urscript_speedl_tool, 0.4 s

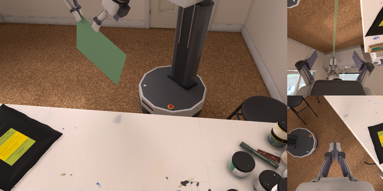R -260 370 790, 41 83 -38, -65 -3 -76, 1. L -140 353 695, -46 84 30, -60 -5 -80, 96. Camera 1428, 0 73 69, 100 1 0

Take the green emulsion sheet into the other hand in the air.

speedl(in_tool([-0.002, 0.003, 0.000, 0.00, -0.01, 0.00]), a=5) # right
rq_move(255) # right
speedl(in_tool([-0.002, 0.003, 0.137, 0.08, 0.00, -0.02]), a=5) # left
rq_move(41) # left
